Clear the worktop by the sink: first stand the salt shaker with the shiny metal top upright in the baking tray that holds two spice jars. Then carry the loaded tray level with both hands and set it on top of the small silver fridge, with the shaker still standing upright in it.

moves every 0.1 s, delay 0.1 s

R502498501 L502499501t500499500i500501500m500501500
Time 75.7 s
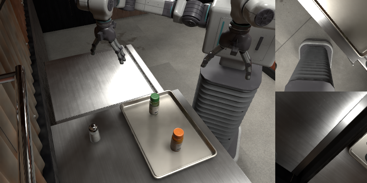C543 R468651461500600500592500461126t500425646i512574647m488574647e490623548 L577627406500600500408500539126t500575645i512426647m488426647e669590403

R501499499500499500500t500506500i500494500m500494500 L502499500t500494500i500506500m500506500
R501499496500496501500t500512500i500489500m500489500 L502500499500500501500t500488500i500512500m500512500
R500500491500492501500i500489500m500489500 L501503497t500488500i500512500m500512500
R500502485500488502500t500510499i500490499m500490499 L502505494501500502500t500490500i500511500m500511500
R499504479500483502500t500507500i500489500m500489500 L502507491501500503500t500493500i500511500m500511500
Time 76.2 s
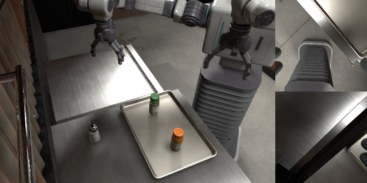C543 R468651458499600500595501468109t500436646i512563647m488563647e490620545 L577628406499600500408499539108t500563646i512438647m488438647e670591402

R499504473500478503500t500506500i500489500m500489500 L502508489501500504500t500495500i500511500m500511500
R498505469500474504500t500505500i500488500m500488500 L502511488502500504500t500495500i500511500m500511500
R498506468500473504500t500506500i500489500m500489500 L502513486502500505500t500494500i500511500m500511500
R498506467501472504500t500507500i500489500m500489500 L501516483502500506500t500493500i500511500m500511500
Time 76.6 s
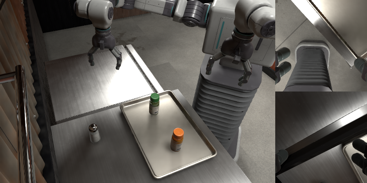C543 R466654447495600500600505501088t500444646i512550647m488550647e489614536 L577632401494600503408493539088t500556646i512451647m488451647e674596399

R498505466501473504500t500508500i500488500m500488500 L501518481503500506500t500492500i500511500m500511500
R498505467501473504500t500509500i500495500m500495500 L502518479503500507500t500491500i500512500m500512500
R497506467501473504500t500509500i500495500m500495500 L502519478503500508500t500491500i500512500m500512500
R497506468502473504500t500509500i500497500m500497500 L502519478503500507500t500491500i500512500m500512500
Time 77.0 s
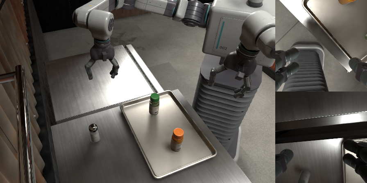C543 R465657432490599499591509540069t500453646i512539647m488539647e490609523 L577640392484599507409483539066t500547646i512464647m488464647e679603395

R498506467502473504500t500509500 L501520479503500507500t500491500i500512500m500512500
R498506467503473504500t500503499i500494499m500494499 L501520479502500507500t500489500i500513500m500513500
R498506467503473504500t500511498i500489498m500489498 L502520478502500507500t500488500i500511500m500511500
R498506467503473504500t500503500i500498500m500498500 L502519478503500507500t500487500i500506500m500506500
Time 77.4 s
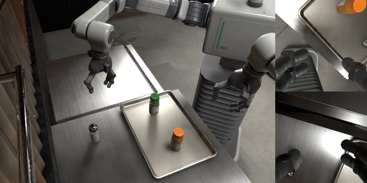C543 R463661418485599499568511572056t500461645i512534646m488534646e492607509 L576649383475596511412473538041t500536646i512478647m488478647e683611392

R497506467503473505500t500501501i500503501m500503501 L502519479503500508500t500487499i500504499m500504499
R497505467504473505500t500497501i500506501m500506501 L501517481502500507500t500496499
R498505468504473505500 L501515482502499506500t500492497i500508497m500508497
R498506468505473504500 L501514485502500505500t500497500i500501500m500501500
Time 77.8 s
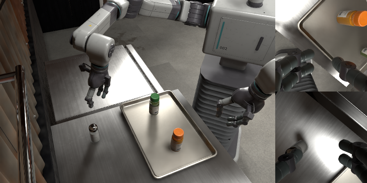C543 R461664403480598498534509594054t500464646i512535647m488535647e496608495 L576658374466593515415463537024t500524645i512483646m488483646e686619390

R498506470505475504500 L502512487502500505500t500496501i500499501m500499501
R499505472504477504500 L502509490501500504500t500498501
R499503477503481504500 L502507491501500503500t500496498i500502499m500502499
R499502484503486503500 L501505494501500502500t500498500i500499500m500499500
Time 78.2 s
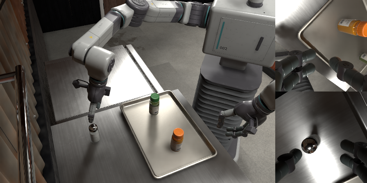C543 R459667390476597497500503600055t500463646i512536647m488536647e501611482 L576663368460590517417457536019t500519645i512484647m488484647e688623390

R500500490502491502500 L501503497
R501499495 L501500499500500501500
R501498500500498501500
hold
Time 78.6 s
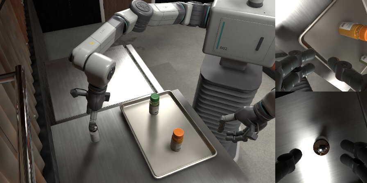C543 R459668386475597497489500599055t500463646i512536647m488536647e504612478 L576664366459589518418455535017t500518645i512483646m488483646e688624389

R502498501
hold
hold
hold
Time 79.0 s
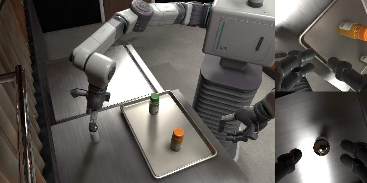C543 R459668386474597497488500599055t500463646i512536647m488536647e504612478 L576664366459589518418455535018t500518645i512483646m488483646e688624389

R503497502 L502498502
R503496503 L503497502
hold
hold
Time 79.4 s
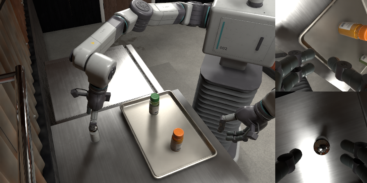C543 R459667386474597497488500599055t500463646i512536647m488536647e503611479 L576664367459589518418455535018t500518645i512483646m488483646e688624389

L501499501
R502499501
R503503501
R505509502500501500500t500502500i500498500m500498500
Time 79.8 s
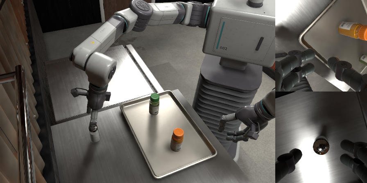C543 R459668386474597497488500599055t500463646i512536647m488536647e503611479 L576664367459589518418455535018t500518645i512483646m488483646e688624389

R504520502t500504500
R502530502t500501500i500499500m500499500
R499533501i500499500m500499500
R496528500t500499500
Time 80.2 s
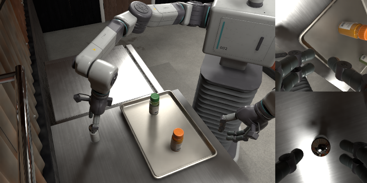C543 R460678387474597497489500599052t500465646i512534647m488534647e502616479 L576664367459589518418455535018t500518645i512483646m488483646e688624389

R497520501499500500500
R499510501
R500503501
hold
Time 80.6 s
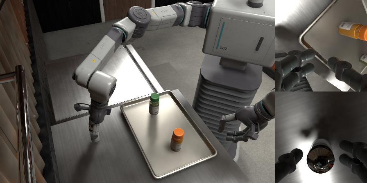C543 R458686386474597497489500599052t500465646i512534647m488534647e502619478 L576664367459589518418455535018t500518645i512483646m488483646e688624389

hold
Rt500502500i500498500m500498500
Rt500505500i500495500m500495500
Rt500505500i500495500m500495500
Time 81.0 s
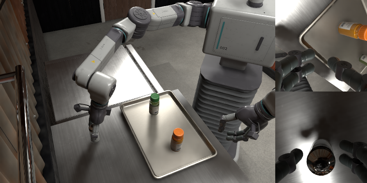C543 R458686386474597497489500599051t500465646i512533647m488533647e502619478 L576664367459589518418455535018t500518645i512483646m488483646e688624389

Rt500505500i500495500m500495500
Rt500506500i500495500m500495500
Rt500506500i500495500m500495500
Rt500506500i500495500m500495500
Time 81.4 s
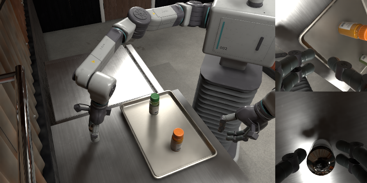C543 R458686386474597497489500599038t500472646i512528647m488528647e502619478 L576664367459589518418455535018t500518645i512483646m488483646e688624389

Rt500506500i500495500m500495500
Rt500503500i500495500m500495500
Rt500500499i500495500m500499500
Rt500500499i500494499
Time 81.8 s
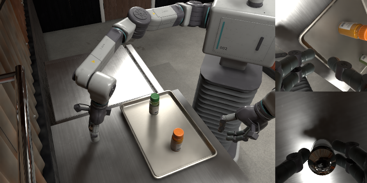C543 R458686386474597497489500599031t500476646i512523647m488525647e502619478 L576664367459589518418455535018t500518645i512483646m488483646e688624389

Rt500512497i500493498m500492498
Rt500524491i500487495m500483494
Rt500526490i500485494m500482494
Ri500484494m500481493
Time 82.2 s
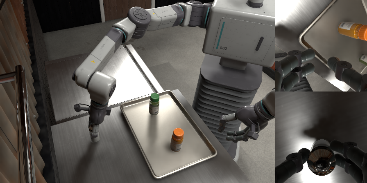C543 R458686386474597497489500599028t500477645i512521647m488524647e502619478 L576664367459589518418455535018t500518645i512483646m488483646e688624389

R502495502t500523491e504498494
R502491502
R502486501m500481494
R502482501
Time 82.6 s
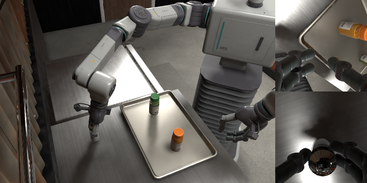C543 R458684386474597497489500599027t500478645i512521646m488524647e502617478 L576664367459589518418455535018t500518645i512483646m488483646e688624389

R501482501t500524490i500483494m500480493
R501485501t500527488i500481493m500478492
R502491502t500529486i500479491m500475490
Rt500530485i500477491m500474490
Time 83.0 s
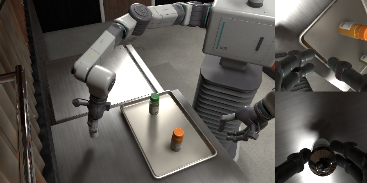C543 R458679386474597497489500599027t500478645i512520646m488524647e502615478 L576664367459589518418455535018t500518645i512483646m488483646e688624389

hold
hold
R506496502500498500500
R513494503500495499500
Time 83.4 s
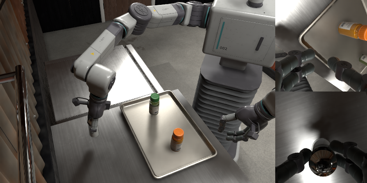C543 R458678386474597497489500599026t500478645i512520646m488524647e502615479 L576664367459589518418455535018t500518645i512483646m488483646e688624389

R522491505501491499500
R531490506501488499500
R537491507500485499500
R542494508500483499500
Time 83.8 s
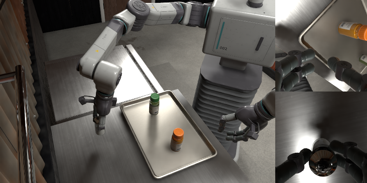C543 R468676388476597494475500597026t500478645i512520646m488524647e499611486 L576664367459589518418455535018t500518645i512483646m488483646e688624389

R543496508501482498500
R542497507501483498500
R543498508501482499500
R543498508500482499500e498497508
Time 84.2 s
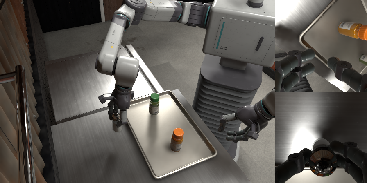C543 R485675391480597489451500587026t500478645i512520646m488524647e496609492 L576664367459589518418455535018t500518645i512483646m488483646e688624389

R542497508499482499500e500496506 Le498498501
R542498508500482500500
R542497508499483500500
R543499508499483500500
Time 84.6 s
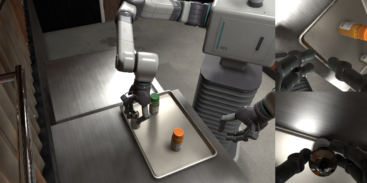C543 R503675393484597484430500571026t500478645i512520646m488524647e495608496 L576664367458589518418455535018t500518645i512483646m488483646e688623390

R542500507499483500500
R539502507500484501500
R534506507499485501500
R529510506499488500500
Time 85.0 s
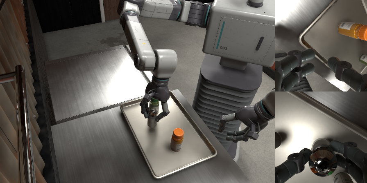C543 R519676396487597479415500552026t500478645i512520646m488524647e495608497 L576664367459589518418455535018t500518645i512483646m488483646e688623390

R523514505500491500500
R516515503500493500500e502503493
R510513502e502503493
R506508501499498500500e501502496
